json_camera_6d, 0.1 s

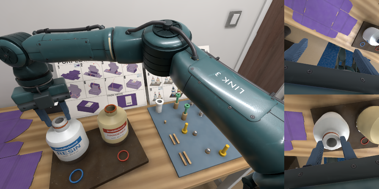R -257 75 393, 0 81 59, 86 -30 42, 41. L -542 -25 146, 0 81 59, 88 -28 38, 110. Base. Head -19 36. Camera 489, 0 -80 -59
{"right": {"position": [-0.257, 0.075, 0.393], "rotation": [-0.516, -0.507, 0.691, 0.857, -0.302, 0.418], "gripper": 0.041}, "left": {"position": [-0.542, -0.025, 0.146], "rotation": [-0.472, -0.521, 0.711, 0.882, -0.280, 0.380], "gripper": 0.110}, "base": [0.000, 0.000, 0.000], "head": [-0.328, 0.637]}

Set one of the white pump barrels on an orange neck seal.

{"right": {"position": [-0.257, 0.074, 0.392], "rotation": [-0.515, -0.507, 0.691, 0.857, -0.302, 0.418], "gripper": 0.052}, "left": {"position": [-0.542, -0.026, 0.146], "rotation": [-0.472, -0.521, 0.711, 0.882, -0.280, 0.380], "gripper": 0.110}, "base": [0.000, 0.000, 0.000], "head": [-0.326, 0.636]}
